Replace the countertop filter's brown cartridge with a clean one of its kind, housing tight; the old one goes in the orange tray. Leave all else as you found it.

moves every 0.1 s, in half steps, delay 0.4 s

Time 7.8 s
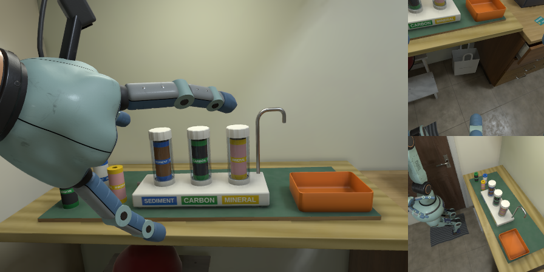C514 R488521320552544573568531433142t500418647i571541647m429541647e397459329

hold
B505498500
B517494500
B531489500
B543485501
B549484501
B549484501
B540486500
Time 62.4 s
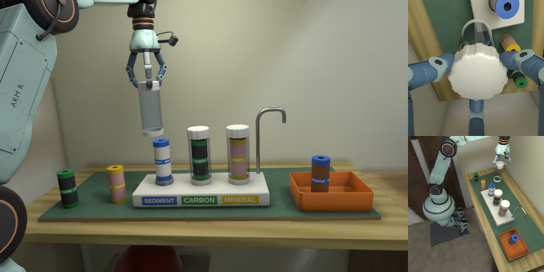C514 R463508459500600500428500431053t500468646i531518646m470518646e427469385

R508520482499496498500
R504518494
hold
R500500500
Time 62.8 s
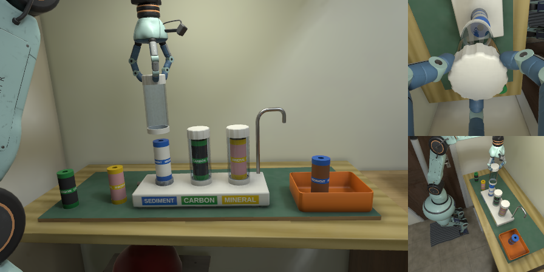C514 R467506449500600500430500429053t500468646i531518646m470518646e425465375

hold
R500502500
R500520500498500501500
R501542502
R499560503
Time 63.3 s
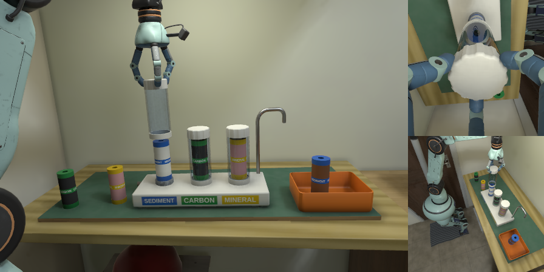C514 R467509448500600500430500428053t500468646i531518646m470518646e425464374

R498568501
R499572498
R499572498
R500566500
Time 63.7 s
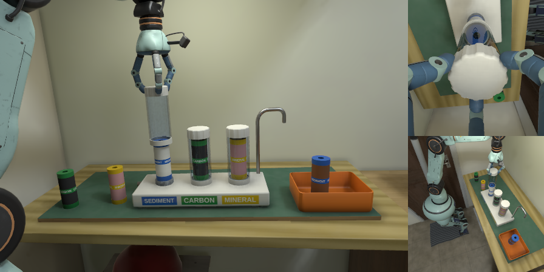C514 R467517448500600499430499428053t500468646i531518646m470518646e424464374

R500558500
R499546498
R499530498
R500522500
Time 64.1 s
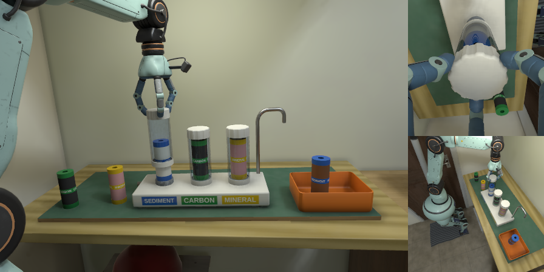C514 R467532448500600499430499428053t500468646i531518646m470518646e424464374

R500518500
R500510500
Rt500532485i458477474
hold
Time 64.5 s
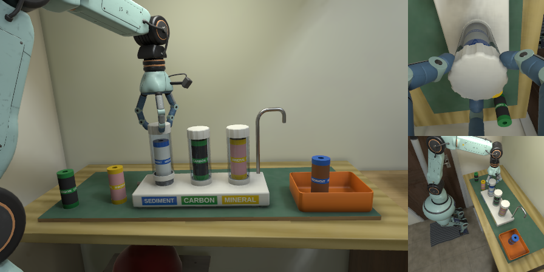C514 R467541448500600499430499428053t500468646i531518646m470518646e424464374

hold
R500502500500522500500
R500502500500548500500
R501502497501576502500
R501502497501598502500
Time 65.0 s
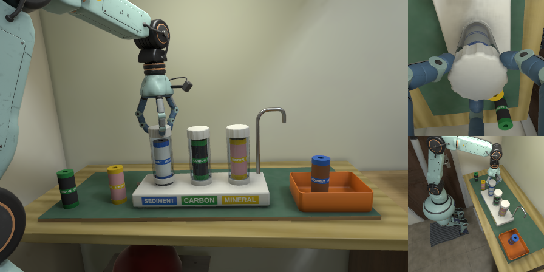C514 R467542448500600499430499428053t500468646i531518646m470518646e424464374

R501502497500608500500
R499502498500610500500
R499502498500610500500
R499502498500610500500
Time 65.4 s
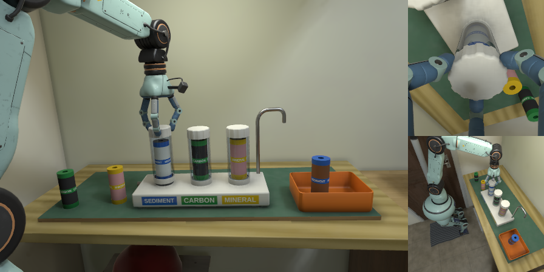C514 R468542448499600500404499472053t500468646i531518646m470518646e424464374

R498502496500610500500
R498502496501610502500
R499502498501608502500
R497502499500608500500
